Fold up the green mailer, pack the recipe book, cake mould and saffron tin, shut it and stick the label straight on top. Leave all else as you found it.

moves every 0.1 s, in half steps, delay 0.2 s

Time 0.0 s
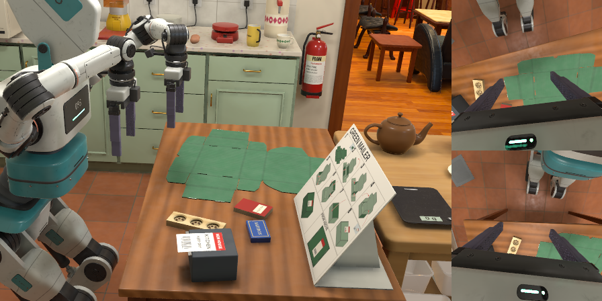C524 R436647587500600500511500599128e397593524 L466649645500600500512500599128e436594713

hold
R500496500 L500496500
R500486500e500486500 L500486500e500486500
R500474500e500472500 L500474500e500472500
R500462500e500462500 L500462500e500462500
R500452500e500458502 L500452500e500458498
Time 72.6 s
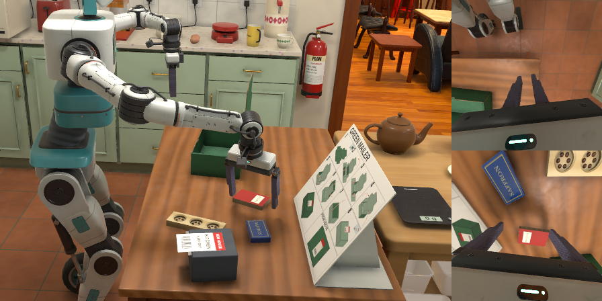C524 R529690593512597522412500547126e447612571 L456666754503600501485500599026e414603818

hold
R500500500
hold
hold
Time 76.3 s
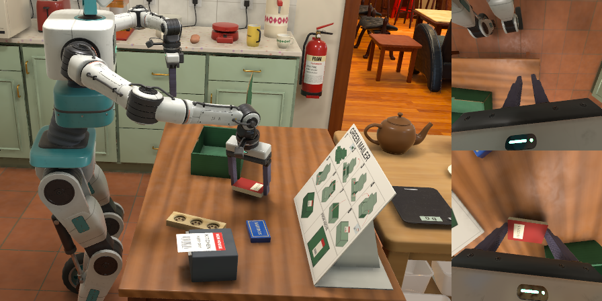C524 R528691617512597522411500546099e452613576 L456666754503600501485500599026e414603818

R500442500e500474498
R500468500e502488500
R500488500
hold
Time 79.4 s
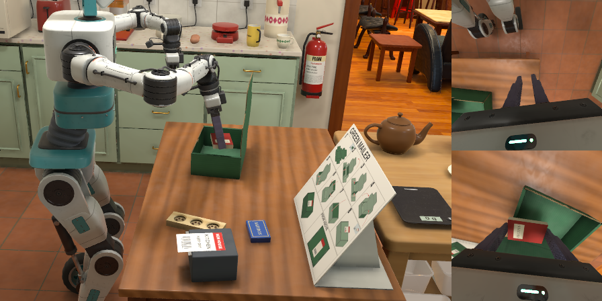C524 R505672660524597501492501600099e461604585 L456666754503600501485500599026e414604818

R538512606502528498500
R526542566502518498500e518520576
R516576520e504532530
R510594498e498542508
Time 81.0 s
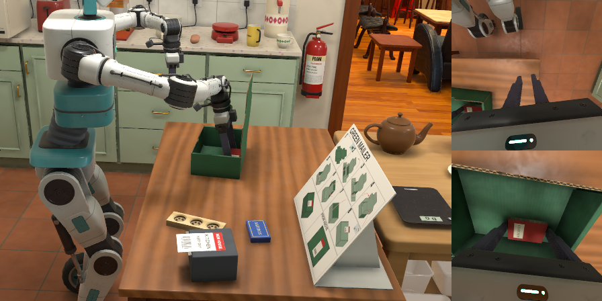C524 R515696684524597497513500599108e472617618 L456666754503600500485500599026e414603818

R490394492e502446484
R478432448500502504500e492460450
R464474402500506508485e474486406
R457496380502508508500e460500390
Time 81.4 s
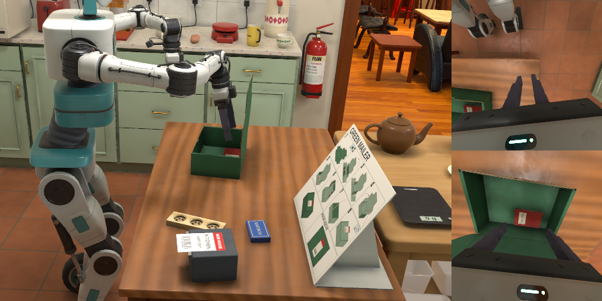C524 R513673683524597497513499599108e473607614 L456666754503600500485500599026e414603818

R455498378502506508478e448494386
R453498380500506508500
R455498378500508510486
R457498378502508510500
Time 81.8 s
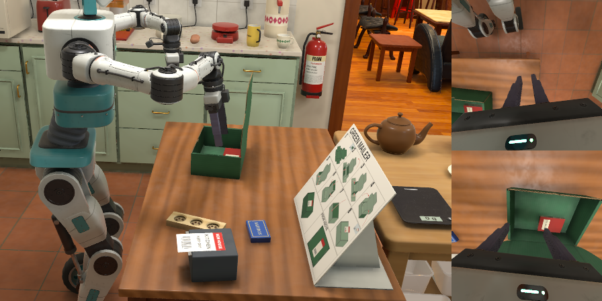C524 R504671657519598498518499598086e465605592 L456666754503600500485500599026e414603818

R457502378502506510500
R465510378500506508500
R473520378500508508500
R477528378500508508500
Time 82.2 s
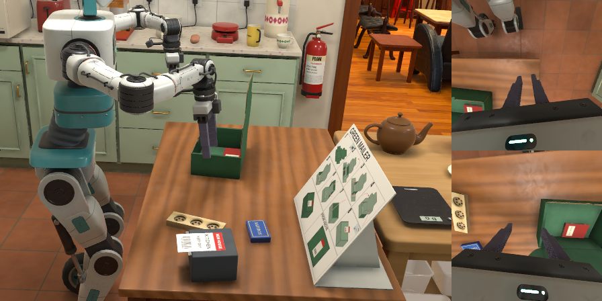C524 R495671630513599499523498597080e447605570 L456666754503600500485500599026e414604818

R481530378500506508497
R481530378500506508497
R481530378500506508497
R481530378502508508500
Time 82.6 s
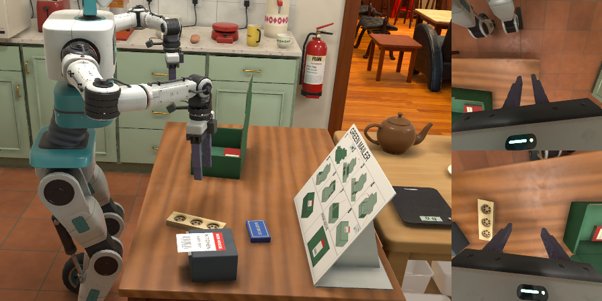C524 R490677603507600499528499596080e429605558 L456666754503600500485500599026e414604818

R483532382502508506500
R486536400500506506500
R488540424
R494534458498502502500
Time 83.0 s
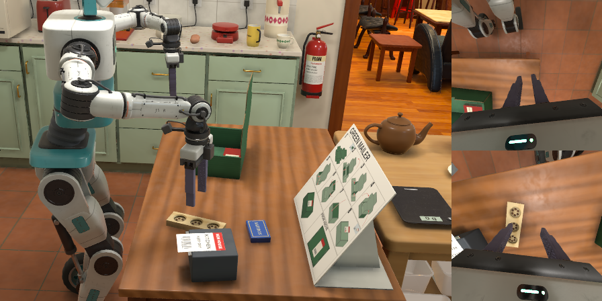C524 R487684577501600501533499594077e416604554 L456666754503600500485500599026e414604818

R498524486
R502512500
R500504502
hold
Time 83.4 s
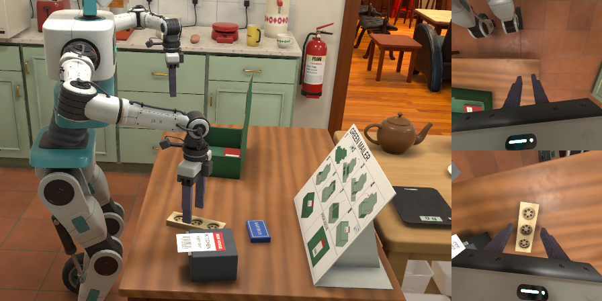C524 R485690569500600500534500594077e414605554 L456666754503600500485500599026e414604818

R500500500
R500504500
R500522500500498500500
R498540500
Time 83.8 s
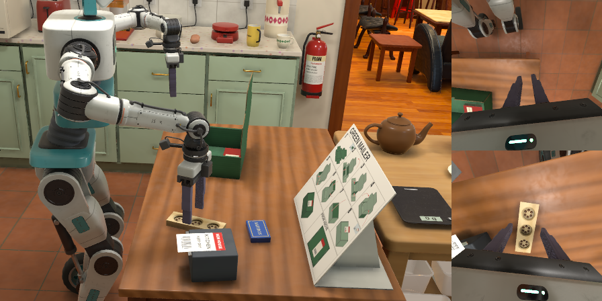C524 R486691569500600500535500594077e414605554 L456666754503600501485500599026e414604818

R498540500
R498528500500500500471
R500514500
hold
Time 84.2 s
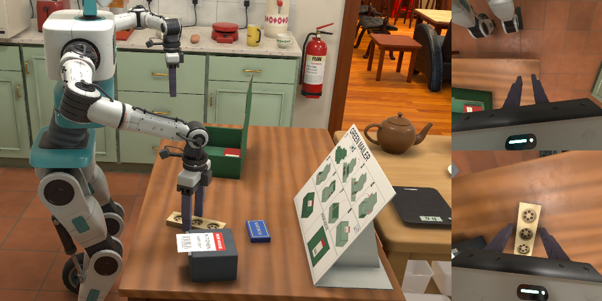C524 R485698569500600500534500594077e416606554 L456666754503600501485500599026e414604818

hold
hold
R500498500500500500494
R500490500
R500448500
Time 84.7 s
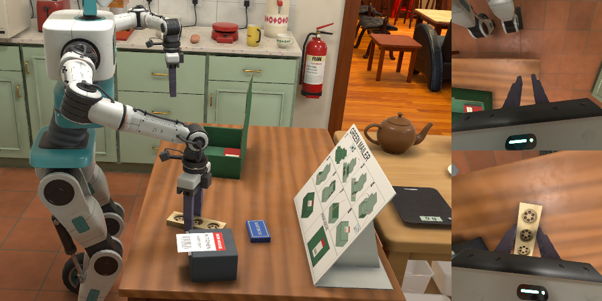C524 R485699569500600500534500594052e417606554 L456666754503600501485500599026e414604818

R500402500
R500392500
R500408500
R500440500
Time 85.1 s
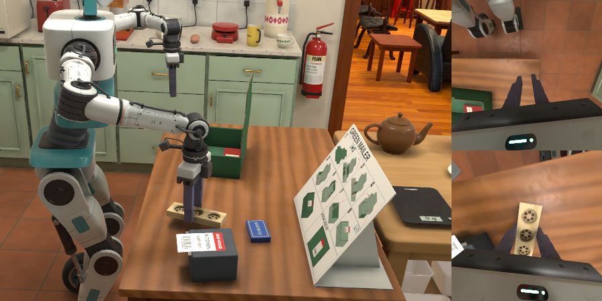C524 R485688569500600500534500594052e414604553 L456666754503600501485500599026e414604818

R500470500
R500488500
hold
hold
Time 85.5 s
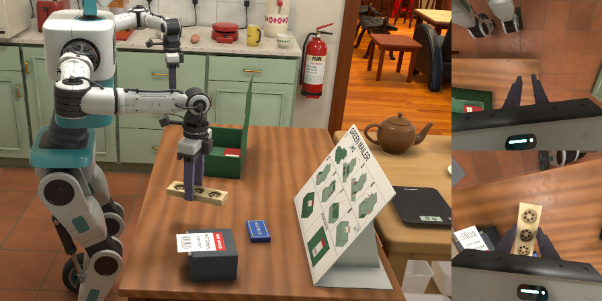C524 R485674569500600500534500594052e412603553 L456666754503600501485500599026e414604818

hold
R506500556500472500500
R514500612500444500500
R517498634500432500500
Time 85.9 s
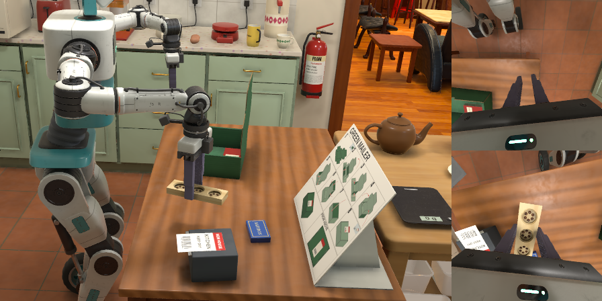C524 R485673570500600500532500595052e412603553 L456666754503600501485500599026e414604818

R517498632502432500500
R515498630502434500500
R515498630502434500500
R517498630502434500500e584510546
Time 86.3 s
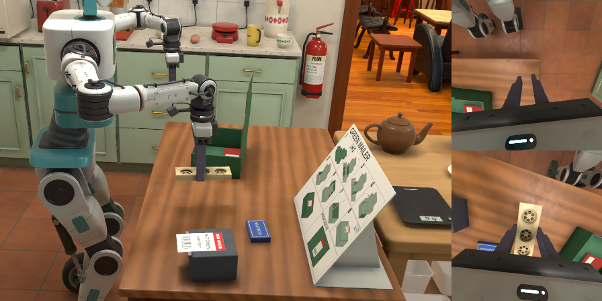C524 R489673599500600500481500598052e424606557 L456666754503600501485500599026e414604818

R517498630502434498500e586506556
R517498630500436498500e588508568
R515500630500436500500e586510578
R517498630502434500500e580508586
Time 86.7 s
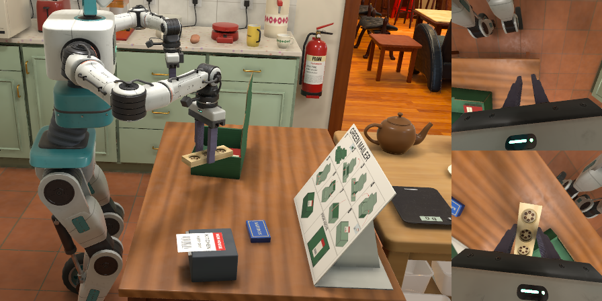C524 R492673628500600500436500576052e443608567 L456666754503600501485500599026e414604818

R517498628502434500500e572506592
R517498628502434500500e564504598
R515504620502440498500e552504596
R508540576502462498500e526516558
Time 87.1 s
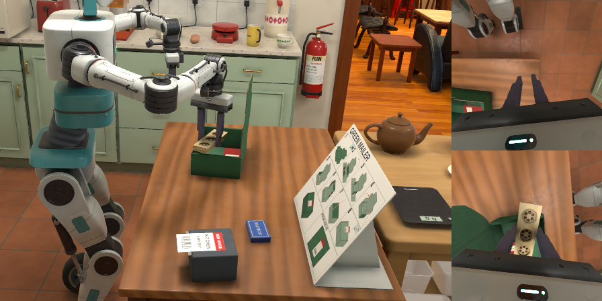C524 R495673657499600499407499536052e461610587 L456666754503600501485500599026e414604818

R502578526
R500598500
R500594496
R500572498
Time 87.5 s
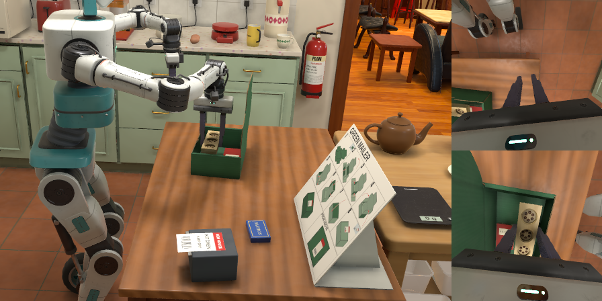C524 R496684670500600500401500513052e468614601 L456666754503600501485500599026e414604818

R500546500500500500510
R500520498500500500508
R500506500
hold
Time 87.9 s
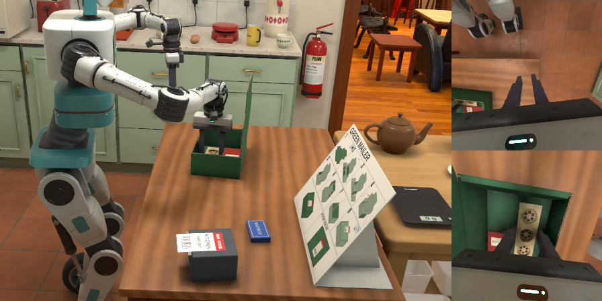C524 R497698670499600500401499513052e467622602 L456666754503600501485500599026e414604818

hold
hold
R500490500
R500450500
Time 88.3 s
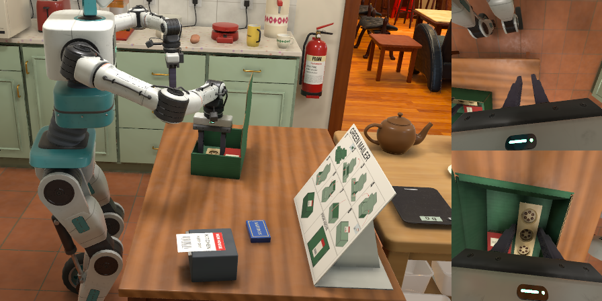C524 R497698670500600500401500513060e467622602 L456666754503600501485500599026e414604818

R500404500
R500384498e508442492
R498392490500504500500
R494432446502518498500
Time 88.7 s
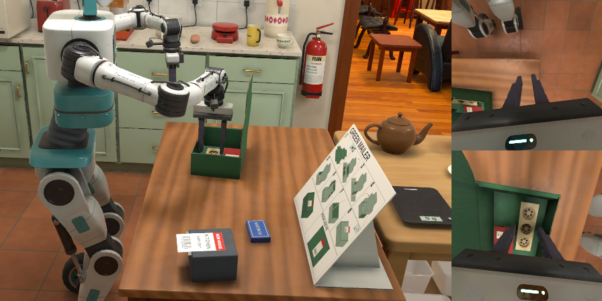C524 R497684670500600500401500513060e467618601 L456666754503600501485500599026e414604818

R490474398504532496534
R487494376506538496500
R487496374506540496540
R487494376504540496540
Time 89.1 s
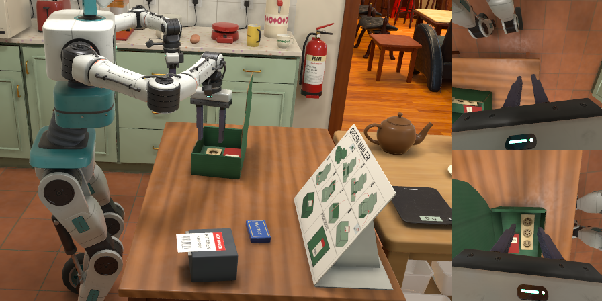C524 R495672655503600503404502529060e463610589 L456666754503600500485500599026e414604818

R493494376504540496540
R519496382504540496540
R548498390506542494500e448484464
R574500398504542494500
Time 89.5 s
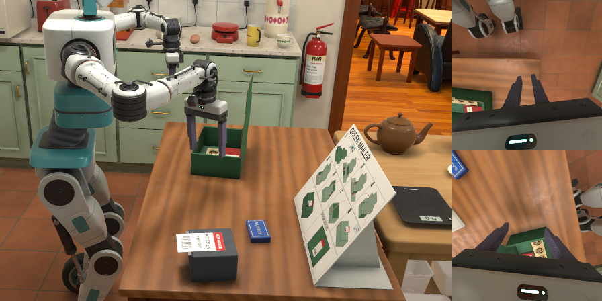C524 R494670628508600505418504557100e443609567 L456666754503600500485500599026e414604818

R586502404504540494500
R580512404504540494500
R572520398504540494500
R562530392504540494500
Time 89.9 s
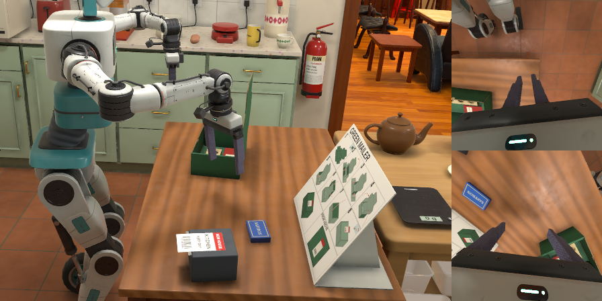C524 R510671605514599506440503580116e436607562 L456666754503600500485500599026e414604818

R552540390504538494500
R548542388504538492500
R546544390504538492500
R538548408502532494500e518510512
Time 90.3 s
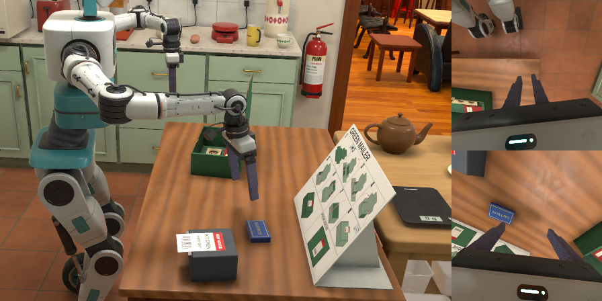C524 R523678581519598506466501594116e436609563 L456666754503600500485500599026e414604818

R530550432500524496500
R518540464
R506528492500504498500
R502514502
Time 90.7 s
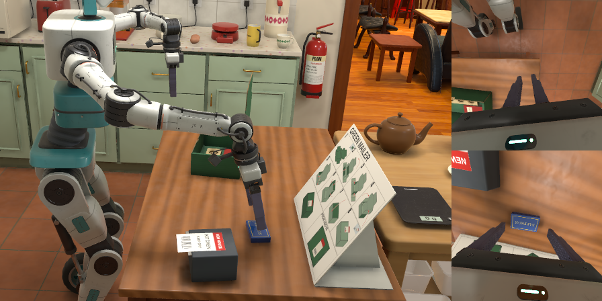C524 R530687563523597503488500599116e439612565 L456666754503600500485500599026e414604818

R500504502
hold
hold
R500524500
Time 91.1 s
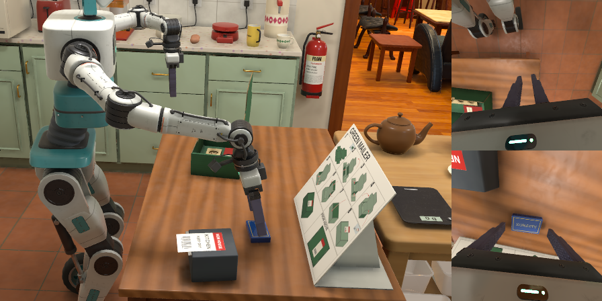C524 R530690563524597503489500599116e440613565 L456666754503600500485500599026e414604818

R502544498
R502542498
R500528500500500500469
R500514500
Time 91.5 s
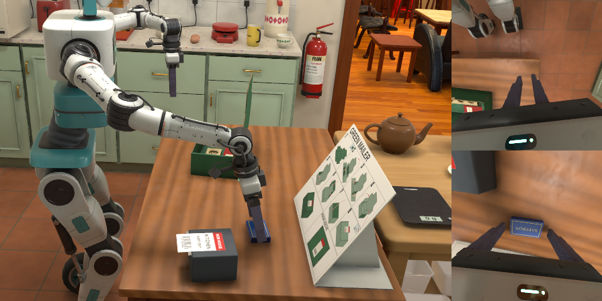C524 R531696563524597503488499599116e441615566 L456666754503600501485500599026e414604818

hold
hold
hold
hold
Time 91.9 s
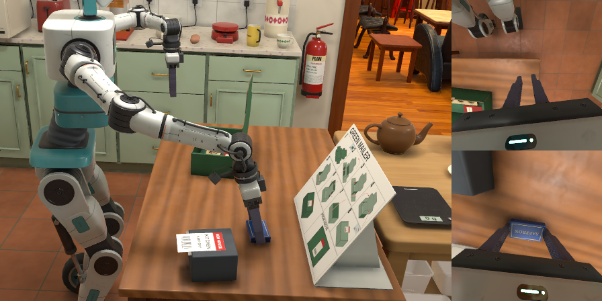C524 R531699562524597503488500599089e441617567 L456666754503600501485500599026e414604818

R500492500500500500494
R500448500
R500402500
R500390500
R500408500
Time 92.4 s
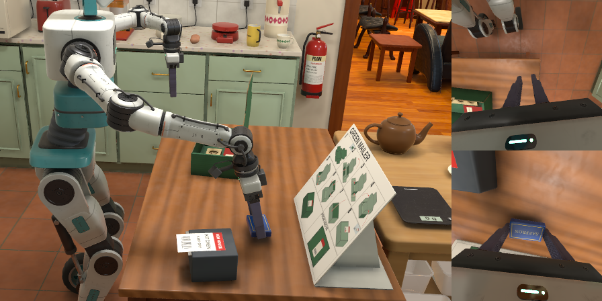C524 R531691562524597503488500599089e441615566 L456666754503600501485500599026e414604818

R500442500
R500470500
R500488500
hold
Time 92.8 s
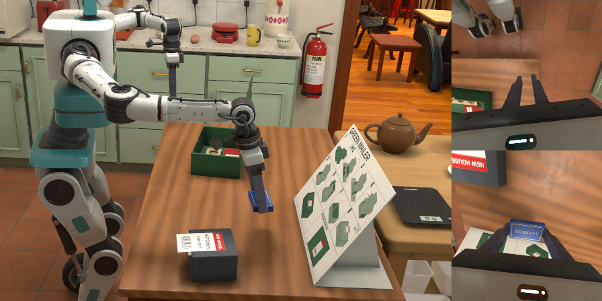C524 R531674562524597503488500599089e439609565 L456666754503600501485500599026e414604818

hold
hold
R480496552e480490486
R458492604
R449492624500498502500
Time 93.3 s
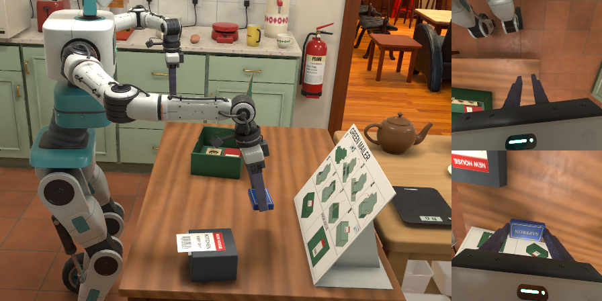C524 R531673562524597503488500599089e439609565 L456666754503600501485500599026e414604818

R449492624
R445494620502498502500
R439494618
R426496610
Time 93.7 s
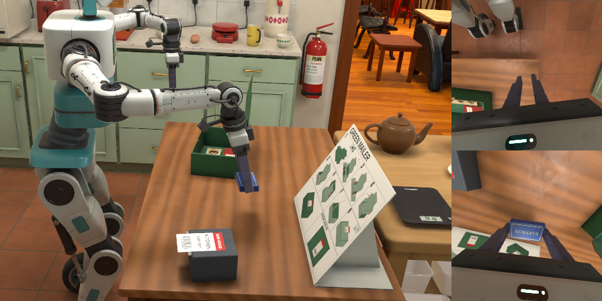C524 R521671587524597503488500599089e433607561 L456666754503600501485500599026e414604818

R416498602500498502500
R412498598e502492500
R414496600
R430486608502498502500
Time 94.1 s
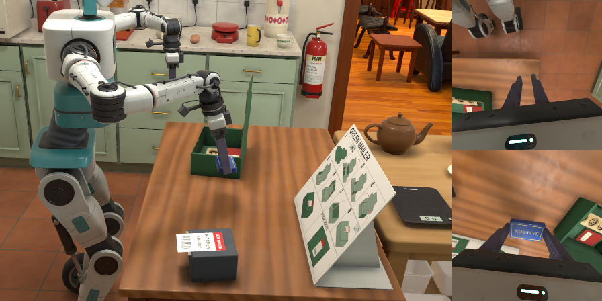C524 R505670611524597503487501599089e432608560 L456666754503600501485500599026e414604818

R448480614
R466476608
R476478592
R484484562
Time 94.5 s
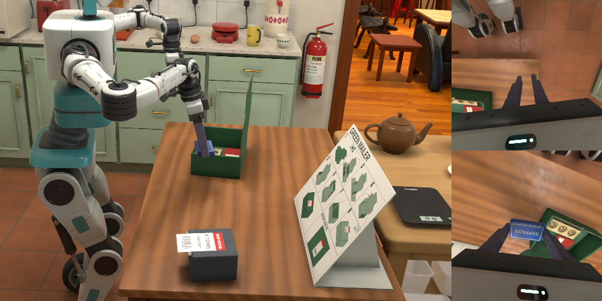C524 R490667634524597503486500599089e440608565 L456666754503600501485500599026e414604818

R492492534
hold
R500498502
hold
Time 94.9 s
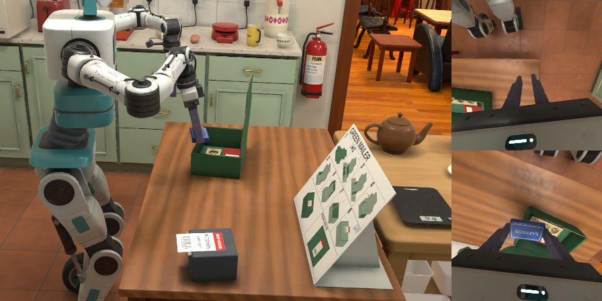C524 R486664649524597503486500599089e451608574 L456666754503600501485500599026e414604818

R500500500
B500500499
B498500490
B495500473
